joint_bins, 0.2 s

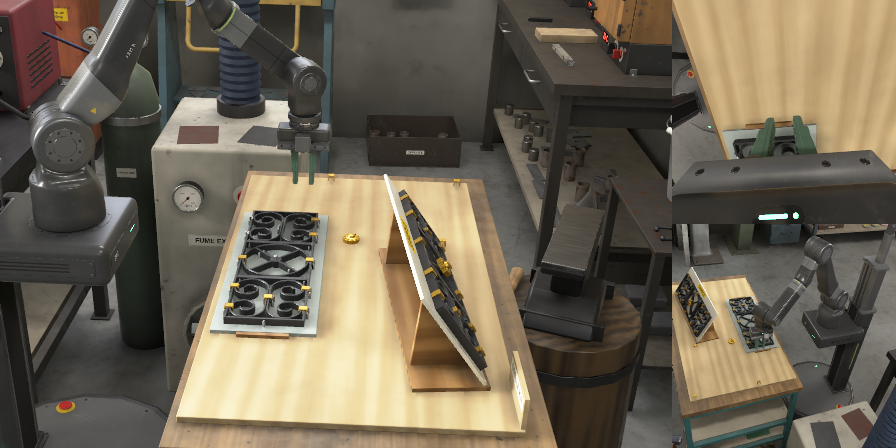R joints -25 41 88 1 51 114, 534 153 89, 0 0 -100, 100 1 0, 24. Torso joints 501. Base. Camera 662 -1629 858, -3 90 -44, 100 4 3

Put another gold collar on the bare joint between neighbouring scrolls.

128 128 128 128 128 128 55 128 128 140 128
